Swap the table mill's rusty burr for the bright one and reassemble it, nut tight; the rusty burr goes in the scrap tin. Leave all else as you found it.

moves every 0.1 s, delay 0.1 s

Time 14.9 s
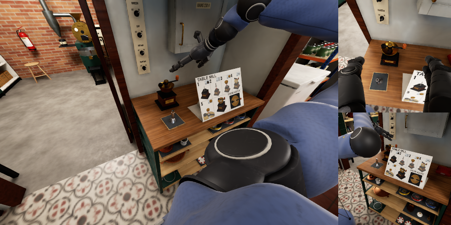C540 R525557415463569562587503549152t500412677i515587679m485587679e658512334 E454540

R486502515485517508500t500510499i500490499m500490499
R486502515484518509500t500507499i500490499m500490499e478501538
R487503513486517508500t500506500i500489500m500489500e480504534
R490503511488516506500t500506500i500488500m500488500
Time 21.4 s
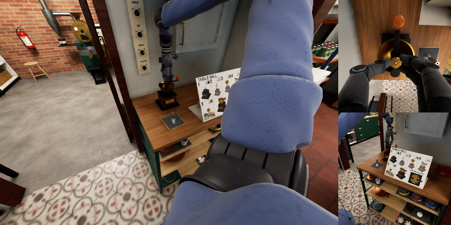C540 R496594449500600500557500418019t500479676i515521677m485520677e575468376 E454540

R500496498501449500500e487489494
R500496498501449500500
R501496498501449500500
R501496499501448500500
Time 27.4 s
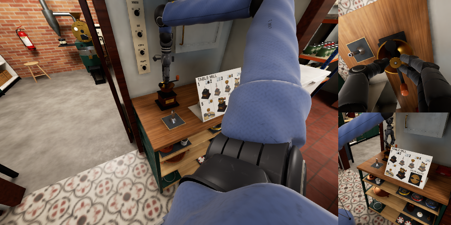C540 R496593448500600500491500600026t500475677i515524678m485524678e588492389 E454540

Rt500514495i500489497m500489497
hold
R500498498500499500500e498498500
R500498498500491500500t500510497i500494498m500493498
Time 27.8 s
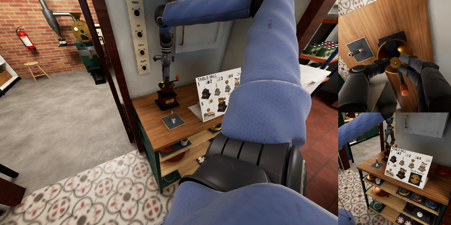C540 R497593448500600500490500600021t500478676i515521677m485521678e588492389 E454540

R500498498501480500500t500509497
R501498499501467500500
R501498499500457500500e497497499
R501498499500452500500t500511496i500492497m500492497
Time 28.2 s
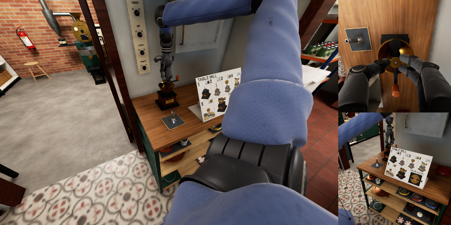C540 R497593448500600500446500584021t500478676i515521677m485521678e588489387 E454540

R501498499501451500500t500512496i500491497m500491497
R500497499501452500500t500514495i500490497m500490497
R500497499501451500500
R500497500501451500500
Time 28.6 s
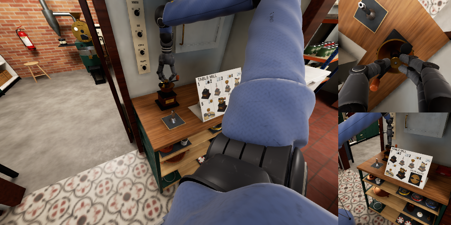C540 R497593449500600500406500535021t500478676i515521677m485521678e586485385 E454540

R500497500500451500500t500513495
R500497499500452500500
R500497500501452500500e494493497
R500497499501452500500
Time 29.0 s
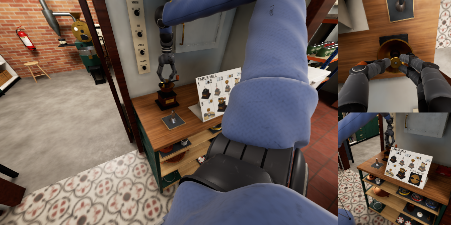C540 R497593449500600500411500454021t500478676i515521678m485521678e583479382 E454540

R499497499501452500500
R499497499501452500500
R499497499501450500500
R499497499501449500500
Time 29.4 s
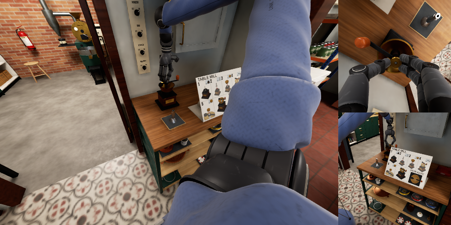C540 R497593449500600500465500406021t500478676i515521678m485521678e579473379 E454540

R499497499501450500500
R499497499501449500500
R499497499501449500500
R499497499501449500500
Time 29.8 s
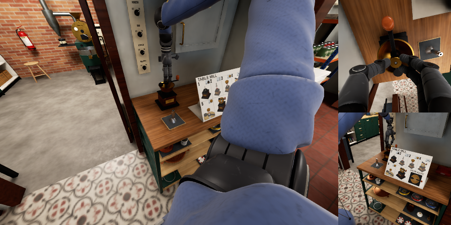C540 R496593449500600500540500409021t500478676i515521678m485522678e573466375 E454540

R499496499501449500500
R500497499501449500500
R500497498501450500500
R500496498501450501500m500488496
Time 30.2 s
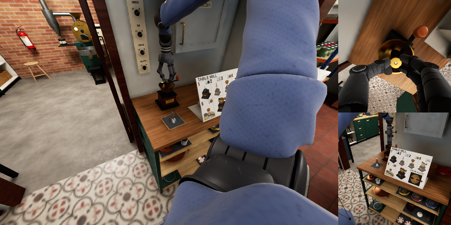C540 R496593449501600500593499462021t500478676i515521678m485522678e566458371 E454540

R500496499501449501500
R500496499501448500500
R500496499501447500500e481489493
R500496499501450500500e490495497
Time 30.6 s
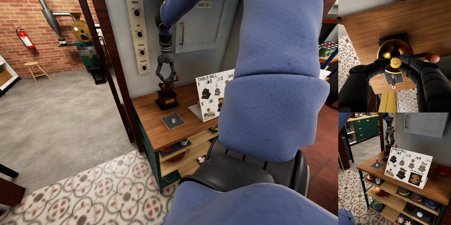C540 R496593449500600500595500530021t500478676i515521678m485521678e560453367 E454540

R501496499501453500500e498500501
R501496499501454500500e500502503
R501496499501454501500e500502503
R500496499500468501500e500503503
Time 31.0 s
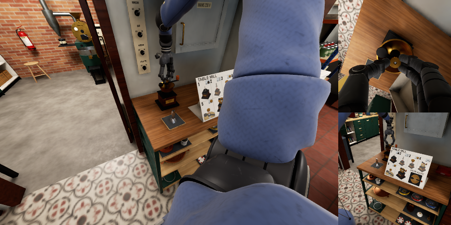C540 R497593448500600500545500590021t500477676i515520677m485520678e558451365 E454540

R500496499500486500500e499504504
hold
hold
R499496499501501500500t500513496i500492498m500491497e503505506
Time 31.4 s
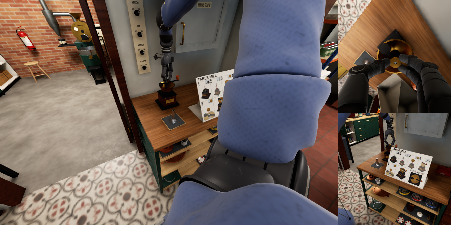C540 R497593448500600499533501594021t500477676i515520677m485520678e558451365 E454540

R499496499501502500500t500506498i500496499m500496499e508509509
R499496499500506500500t500499500i500501500m500501500e513513512
R499496499500513500500t500498500i500502500m500502500e519519515
R499496499500524500500t500498500i500503500m500503500e522522518
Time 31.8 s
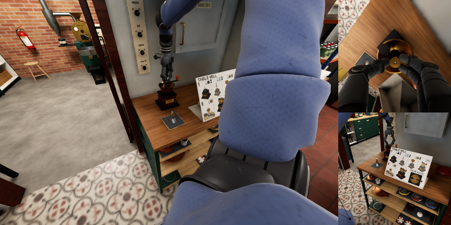C540 R496592448500600500541500591025t500475677i515522678m485523678e564455368 E454540

R499497499500535500500t500497500i500504500m500503500
R499498499499543500500t500494500i500506500m500506500
R499499499499547500500t500496500i500505500
R499498499500549500500t500497500i500504500
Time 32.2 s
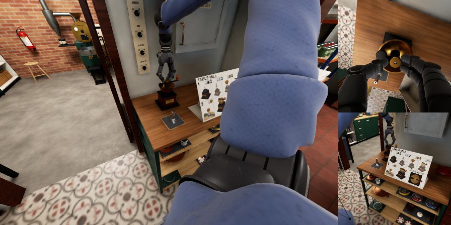C540 R496592449500600500581500558034t500471677i515526678m485527678e570461372 E454540

R500498499500550500500
R500498499500551500500
R500499499499551500500
R500499499499550500500e510521514
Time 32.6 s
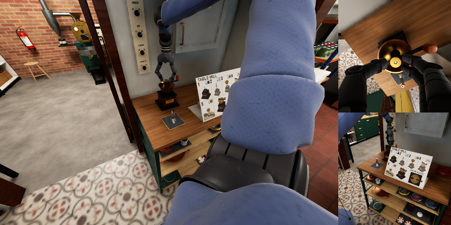C540 R496592449500600500597500476038t500469677i515529678m485529678e577469377 E454540

R501499500500550500500
R501499499500549500500
R501498498499545500500e502509506
R501498498499543500500
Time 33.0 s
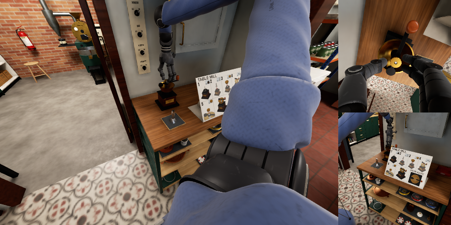C540 R496592449500600500556500417038t500469677i515529678m485529678e581475380 E454540

R500498499500545500500
R501499499500547500500
R501499499499547500500
R501499498499548500500
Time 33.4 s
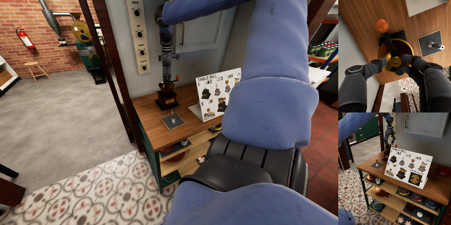C540 R497592450499600500490500401038t500469677i515529678m485529678e584480383 E454540

R501499498499548499500
R501499497499548499500
R501498497500548500500
R501498498500548500500
